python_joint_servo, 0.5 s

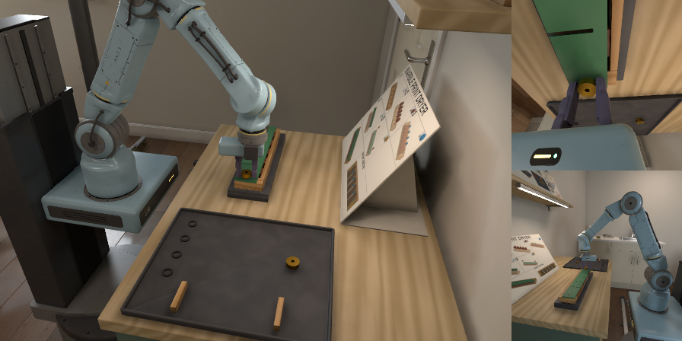R joints -5 22 -18 112 -6 55 50, 496 -74 66, 0 0 -100, 99 13 0, 26. Torso joints 354. Base. Camera 655 -872 575, -16 84 -53, 98 20 2
arm.servo_j([-0.079, 0.375, -0.311, 1.963, -0.105, 0.962, 0.869])
arm.gripper.move(0.026)
torso.move(0.354)
base.move(0.000, 0.000, 0.000)

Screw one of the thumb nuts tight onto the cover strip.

arm.servo_j([-0.268, 0.414, -0.598, 1.975, 0.048, 0.986, 1.784])
arm.gripper.move(0.000)
